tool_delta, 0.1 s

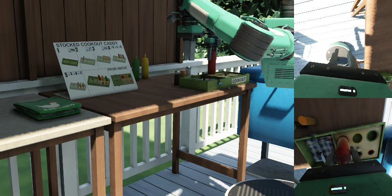R 394 185 1990, 0 100 1, 72 -1 69, 47. L 163 115 1280, 1 100 0, -41 0 91, 30. Base. Camera 1142, 0 21 98, 100 0 0

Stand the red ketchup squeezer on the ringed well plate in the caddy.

R498499505500500500495 L500500500 B500500500
